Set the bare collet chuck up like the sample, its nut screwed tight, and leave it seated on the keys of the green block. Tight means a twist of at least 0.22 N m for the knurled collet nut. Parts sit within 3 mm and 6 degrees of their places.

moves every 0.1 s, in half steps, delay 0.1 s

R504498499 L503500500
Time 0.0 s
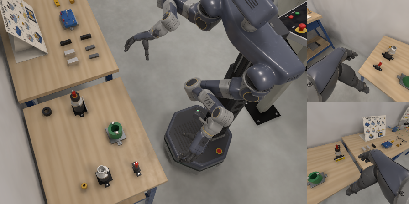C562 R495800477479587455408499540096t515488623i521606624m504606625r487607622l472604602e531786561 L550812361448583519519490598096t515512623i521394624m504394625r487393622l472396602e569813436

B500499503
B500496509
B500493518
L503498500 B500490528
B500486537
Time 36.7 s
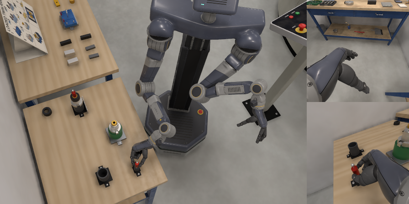C562 R500870357485566427402500520007t515530624i516560625m506544572r490540564l479539558e508853460 L636832389458583465425489565096t515512623i521394624m504394625r487393622l472396602e580833443

Ri502487496m500500497r500500497l501501497
Rm500500497r500500497l501500498
R500494503i502486495m500500497r500500497l500500498
R501482502m500500497r500501497l500500498
R501466502
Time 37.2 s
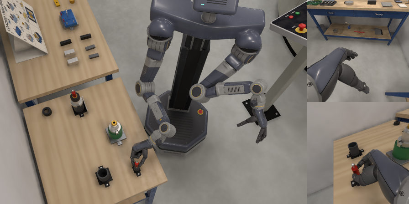C562 R500868357485566427402500521006t515531624i516560625m507544568r490540559l479540554e508853460 L636832389458583465425490565096t515512623i521394624m504394625r487393622l472396602e580833443

R501450502m500500497r500501498l500501498
R500440506
R493442516498504501500m500500497r500501498
R483450530498508501500
R470450551500512500500m500501498r499501499l500501499
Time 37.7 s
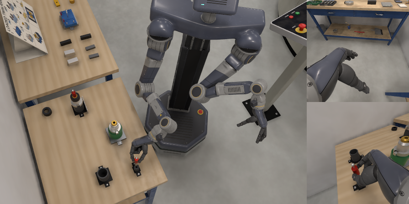C562 R498854360482566427403500523007t515531624i516560625m507544564r490542557l479541552e507852458 L636832389458583465425489565096t515512623i521394624m504394625r487393622l472396602e580833443

R460444567500514500500e488506520
R455442577500514500500e488508526
R453444581500512500500e492510528
R453448581500512500500
R453450581500514500500
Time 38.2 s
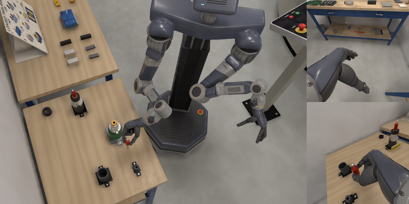C562 R486840380474566429406500534007t515531624i516560625m507545563r490542556l478542551e505854465 L636832389458583465425490565096t515512623i521394624m504394625r487393622l472396602e580833443

R450452584500514500500
R450456584500514500500
R452464580498514501500
R457474573500514503500
R471490553501512502500
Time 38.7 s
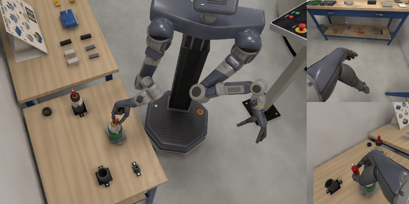C562 R472829402465566433411500546007t515531624i516560625m507545563r490542556l478542551e505856472 L636832389458583465425490565096t515512623i521394624m504394625r487393622l472396602e580833443

R483504533500510500500
R494506515
R500502506
hold
hold
R500512500
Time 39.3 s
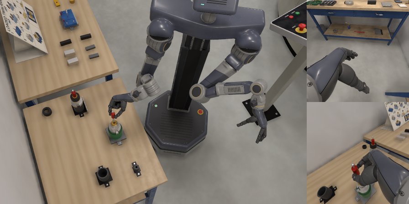C562 R469830406463566435413500550007t515531624i516560625m507545563r490542556l478542551e507857475 L636832389458583465425489565096t515512623i521394624m504394625r487393622l472396602e580833443

R500524500500500497500
R501530502
R501530502
R503532503
R503532503
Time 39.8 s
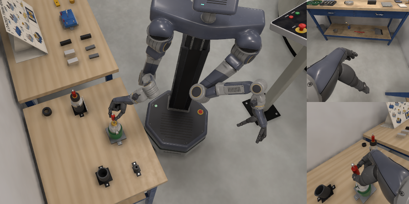C562 R469837406463566435413501550007t515531624i516560625m507545563r490542556l478542551e512859481 L636832389458583465425490565096t515512623i521394624m504394625r487393622l472396602e580833443

R501530502
R501528502
R501526502
R501520502
R501510502
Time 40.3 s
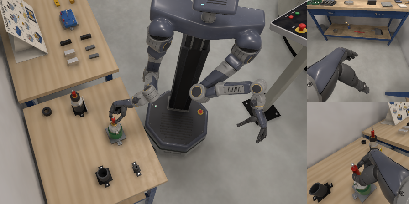C562 R469846406463566435413501550007t515531624i516560625m507545563r490542556l478542551e517860487 L636832389458583465425490565096t515512623i521394624m504394625r487393622l472396602e580833443

Rt503514496r500501499
hold
hold
Rt501507498i501493498
R503498503t499500500i500500501
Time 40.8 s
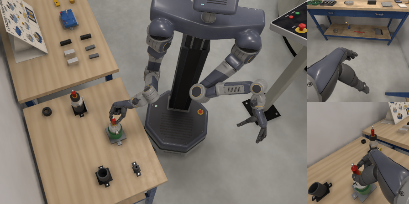C562 R469846406463566435413501550007t516531624i516560625m507545563r490543556l478542551e517860488 L636832389458583465425490565096t515512623i521394624m504394625r487393622l472396602e580833443

R509490514t500499500i500502500
R515484524t500497500i500502500
R517478533t500496500i500503499
R518478534t500492500i500509500m500500502r500498502l500499501
R516480528t500492500i500511500m500497504r500499504l501497503
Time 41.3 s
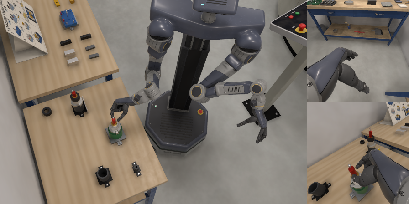C562 R472843411464566435413501550013t515527624i515564625m507545563r490543556l478542551e520860490 L636832389458583465425490565096t515512623i521394624m504394625r487393622l472396602e580833443

R512484521m500498507r500497505l501498505
R507492512m500499507r500499506l501499503
Rm499500506l500500502
Rm499501504r500501503l500500502
Rm500501503r500500502
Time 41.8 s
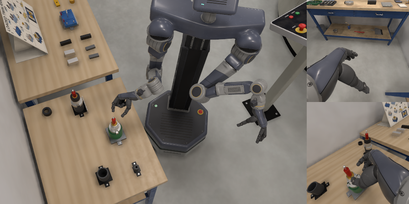C562 R474840414464566435413501550024t515520624i515574626m506543571r490540563l479539556e520860491 L636832389458583465425490565096t515512623i521394624m504394625r487393622l472396602e580833443

Rr500500502
Rt500496501i500505501m500500505l500500501
Rt500487502i502515502m499505523l500500501
Rt500477500i505523500m498528543l501500501
Rt500475498i506521498m498551542l501500501
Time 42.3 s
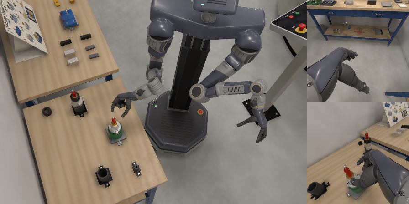C562 R474840414463566435413501550040t515511626i517586627m506545591r490540565l478539558e520860491 L636832389458583465425490565096t515512623i521394624m504394625r487393622l472396602e580833443

Rt500481497i506516497m499553524r500500501
Rm503536507l500500501
hold
hold
R485494504507490496500t500509501i500496501m500496499
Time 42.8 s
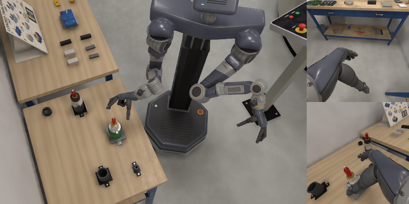C562 R474840414463566435413501550096t515487623i524606624m506606626r490540566l479539559e520860491 L636832389458583465425490565096t515512623i521394624m504394625r487393622l472396602e580833443

R466488510516478491500t500517501i500488501m500489499
R442484515521472490500t500515501i500487501m500488500
R423482517520470493500t500512500i500489500m500487500
R406482519520470493500i500490500m500489500e437490469
R397484521522472495500t500506500i500499500m500498500r500500499e420484470
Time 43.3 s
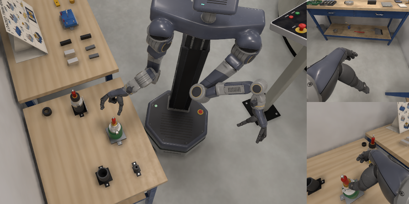C562 R463838417480577439405501532072t515505624i523592626m506592625r490540566l478539559e515860486 L636832389458583465425489565096t515512623i521394624m504394625r487393622l472396602e580833443

R393486522520474496500t500502500i500499500m500498500e418480474
R393490522519474497500t500503500i500499500e419476482
R393492522517474499500t501507500i500495500m500495500r500500499l500500499
R395494521518476500500t500499500i500501500m500500501r500500501l501500500
R396498519518476500500i500498500m500499500r500500501
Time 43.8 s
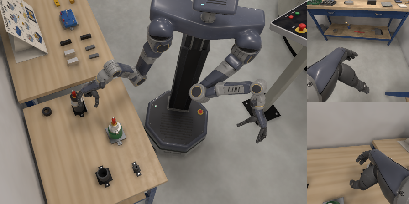C562 R431835423499588453400501505056t515514624i523585626m506585625r490540565l478539559e489852479 L636832389458583465425490565096t515512623i521394624m504394625r487393622l472396602e580833443

R396504519518476500500l500500501
R396510519518476503500
R396514519518478506500e442458512
R398520518518478506500
R399526517519476505500
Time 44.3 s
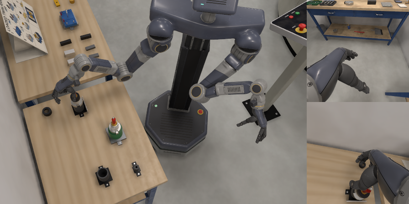C562 R405837428506595468401501484060t515509624i523584626m506584625r490540566l478539560e475843480 L635832389458583465425490565096t515512623i521394624m504394625r487393622l472396602e580833443

R404536516519474507500
R408546515519476507500
R417560513518476509500
R428574511519474510500
R447586508517476511500
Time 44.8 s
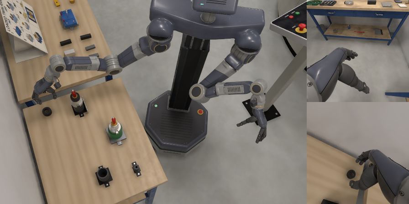C562 R376850433506599488409501459060t515509624i523584626m506584625r490540566l478539560e461828481 L635832389458583465425490565096t515512623i521394624m504394625r487393622l472396602e580833443

R466590503515480511500
R484578500512484508500
R496554498508490506500
R502528499
R506510500501498502500
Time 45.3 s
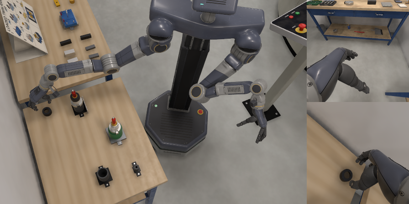C562 R368869434500600499416500446060t515509624i523584626m506584625r490540566l478539560e461827479 L635832389458583465425490565096t515512623i521394624m504394625r487393622l472396602e580833443

hold
hold
hold
hold
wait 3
R504518502
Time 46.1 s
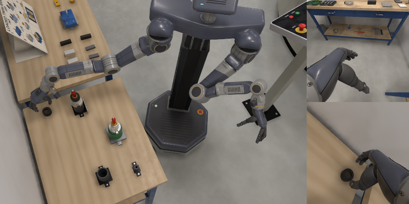C562 R369870434500600500416500446060t515509624i523584626m506584625r490540566l478539560e461827479 L636832389458583465425490565096t515512623i521394624m504394625r487393622l472396602e580833443

R506538500
R507550502
R504550502500502500500
R504546502
R504536502
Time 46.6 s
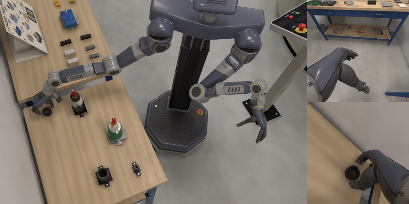C562 R369882434501600500416501446060t515509624i523584626m506584625r490540566l478539560e462829478 L635832389458583465425490565096t515512623i521394624m504394625r487393622l472396602e580833443

R504520502
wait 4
R501496502
hold
R501496502
hold
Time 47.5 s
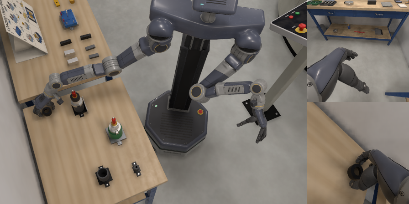C562 R369885434500600500416500446060t515509624i523584626m506584625r490540566l478539560e462829478 L636832389458583465425490565096t515512623i521394624m504394625r487393622l472396602e580833443

hold
R503498503t500505500i500496500m500495500
hold
Rt500505500i500495500m500495500
Rt500504500i500495500m500495500
Rt500504500i500495500m500495500
Rt500499500i500495500m500495500
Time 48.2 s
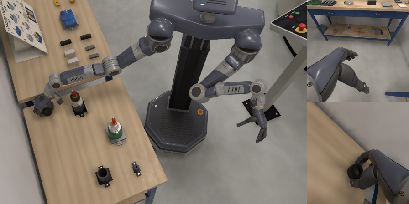C562 R369885434500600500416500446047t515515624i523577626m506577625r490540566l478539560e463829478 L636832389458583465425490565096t515512623i521394624m504394625r487393622l472396602e580833443

Ri500498500m501500500
Rt501515498i500493499m500494498r500500498l501500499
Rt502531493i499487497m500488496r500500497l501500497
Rt504541487i498481495m499482494r500500497
Rr500500497l501500497
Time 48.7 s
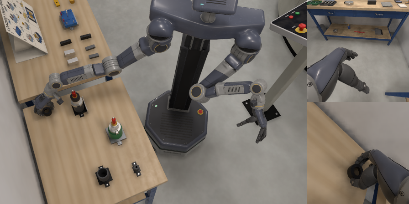C562 R369885434500600500416500446043t515517624i524574625m506575625r490540564l479539558e463829478 L636832389458583465425490565096t515512623i521394624m504394625r487393622l472396602e580833443

Rt504539487i498479495m499480494r500500497
Rt504539487r500500497l501501498 L503498503
R503488503t504536488i498481495m500481494r500500497l500500498e497488505 L503490503e498492501
R503474503t503534490i498482496m500483495l500500498e497474505 L503478503e498478501
R501458502r500501497l500500498e497462500 L504464502e500464500
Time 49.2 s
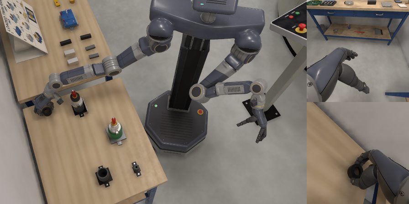C562 R369884435500600500416500446042t515518624i524574625m506575625r490540560l479539554e462827479 L635831389458583465425490565096t515512623i521394624m504394625r487393622l472396602e580831443

R503446500l500501498e499458498 L504452502e500454494
R503442500t504538488i498480495m499481494r500501498e499456498 L504448502e499452493
R504450502t504540486i498479494m499480493r500501498l500501499e499456498 L503452503e500456497
R504456502l500501499e499456498 L501460502e498460504
R503458503r499501499e499456498 L501462502e498460504
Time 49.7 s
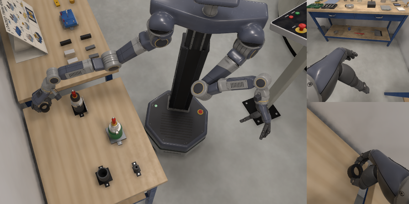C562 R369871434500600500416500446042t515518624i524574625m506575625r490541557l479541552e462816479 L636818389458583465425490565096t515512623i521394624m504394625r487393622l472396602e580819441

R501456502e499456498 L501460502e498460501
R501458502e499458498 L504460502e500462503
R504462502e499458498 L504464502e500464506
R504470502e499458496 L504474502e497468515
hold
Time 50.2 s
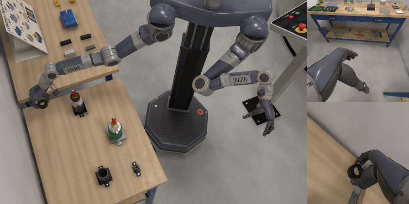C562 R369861434500600500416500446042t515518624i524574625m506575625r490542556l478541551e462805479 L635808389458583465425490565096t515512623i521394624m504394625r487393622l472396602e580808442

L503498503
hold
hold
hold
R510470499500490500500
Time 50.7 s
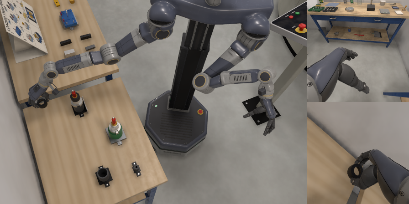C562 R369860434500600500416500446042t515518624i524574625m506575625r490542556l478541551e462804479 L635807389458583465425490565096t515512623i521394624m504394625r487393622l472396602e580808443

R522446498500480500500
R545430491498470501500
R567430483500464500500
R583434477500462500500
R594442476500462500500
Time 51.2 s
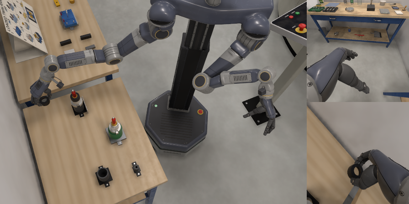C562 R380846431499600500431500428042t515518624i525574625m506575625r490542556l478541551e467810483 L635807389458583465425490565096t515512623i521394624m504394625r487393622l472396602e580808443

R600450473502462499500t505540486i497479494r500501499l500501500
R602456472500464497500e523522509
R603462471499464498500e522520508
R606466471499464498500e523520502
R608468470500464497500e520518499
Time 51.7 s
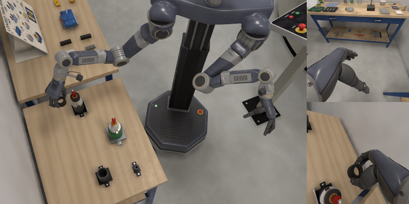C562 R407834424499600500459499409042t515518624i524574625m506575625r490543556l478542551e475818485 L635807389458583465425490565096t515512623i521394624m504394625r487393622l472396602e580808443

R608472470500464497500
R608474470502464499500
R609478468502462499500
R609480468499462498500
R611484470499462498500
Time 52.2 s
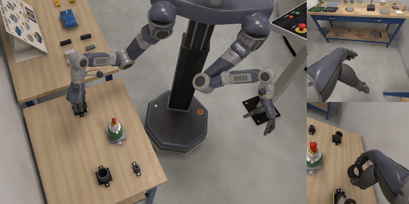C562 R436827415499600500492500400042t515518624i524574625m506575625r490543556l478542551e480822483 L635807389458583465425490565096t515512623i521394624m504394625r487393622l472396602e580808443

R606486471500462497500
R602490472502462499500
R593496474500462500500e506502492
R581502479499462498500
R560508484500466497500
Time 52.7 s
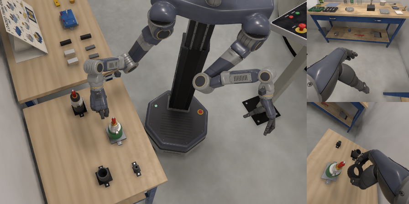C562 R462825408499600500528500404042t515518624i524574625m506575625r490543556l478542551e484824480 L636807389458583465425490565096t515512623i521394624m504394625r487393622l472396602e580808443

R539512491500470497500
R519508497500482500500
hold
hold
hold
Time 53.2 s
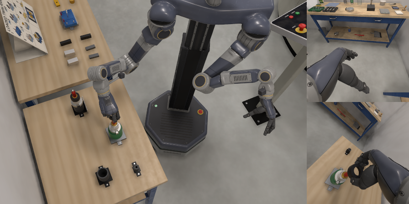C562 R469828406500600500544500410042t515518624i524574625m506575625r490543556l478542551e484824479 L635807389458583465425490565096t515512623i521394624m504394625r487393622l472396602e580808443

R502512499
R502528496
R502542499
R501548502
R503552503
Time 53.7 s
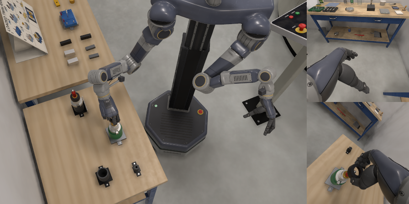C562 R469837405500600500544500410042t515518624i524574625m506575625r490543556l478542551e488826481 L635807389458583465425490565096t515512623i521394624m504394625r487393622l472396602e580808443

R503550503
R503542503
R504532502
R503524500
R501520502
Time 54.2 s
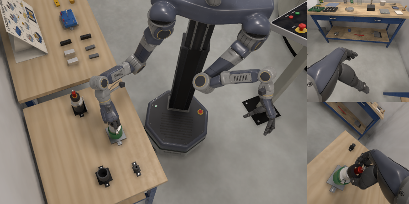C562 R469847405500600500544500410042t515518624i524574625m506575625r490543556l478542551e493829483 L635807389458583465425490565096t515512623i521394624m504394625r487393622l472396602e580808443

R501518502
R503516503
R503508503
hold
hold
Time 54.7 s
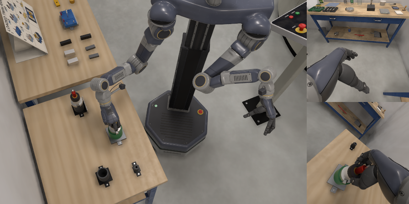C562 R469851405500600500544500410042t516518624i524574625m506574625r490543556l478542551e495830484 L636807389458583465425490565096t515512623i521394624m504394625r487393622l472396602e580808443

hold
R501502502500544500500
R501502502500590500500
R503502503500606500500
R501502502500606500500
R500502503500606500500
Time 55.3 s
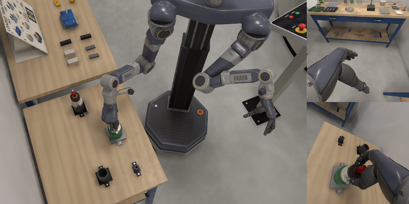C562 R469851405500600500484500401042t515518624i524574625m506575625r490543556l478542551e512834488 L636807389458583465425490565096t515512623i521394624m504394625r487393622l472396602e580808443

R500502503498604501500
R503502503498602501500
R503502503500600500500t503534490i498482496m500483495e470496480
R500502503500570500500t501515497i499492498m500493498
R500502503500530500500t500499500i500501500m500501500
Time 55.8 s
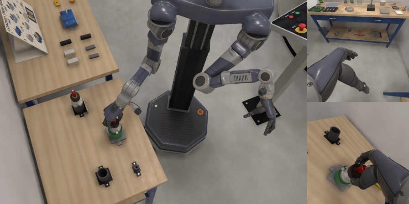C562 R469851405500600500412500453042t515518624i524574625m506575625r490543556l478542551e511834486 L636807389458583465425490565096t515512623i521394624m504394625r487393622l472396602e580808443

Rt500498500i500502500m500502500
Rt501497500i500503500m500502500
Rt501497500i500503500m500503500
Rt500494500i500506500m500506500r500499504l501498502
Rt500497500i500504500r500499503l500499503
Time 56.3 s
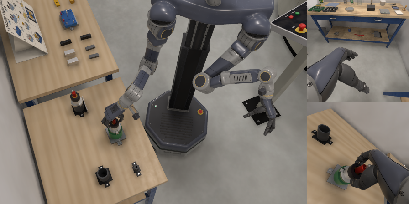C562 R469852405500600500409500459049t515514624i524578625m506578625r490543556l478542551e511834485 L636807389458583465425490565096t515512623i521394624m504394625r487393622l472396602e580808443

R501498502500482500500t500499500m500501500r500498506l501498505
R501498502500442500500t500501500r500499504l500499504
R501498502500414500500i500499500
R500498503498404501500t500501500r500500502l500500502
R500498503498402501500r500500502
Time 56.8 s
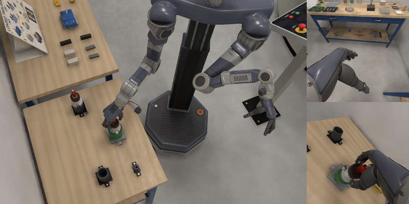C562 R470852405500600501437501422055t515511624i524581625m506581625r490541562l478540557e515834489 L636807389458583465425489565096t515512623i521394624m504394625r487393622l472396602e580808443

R500498503500402500500r500500502l501500502
R501498502500402500500r500500502
R501500502499402498500e422484487
R500500503499402498500
R500498503500402500500r500500501
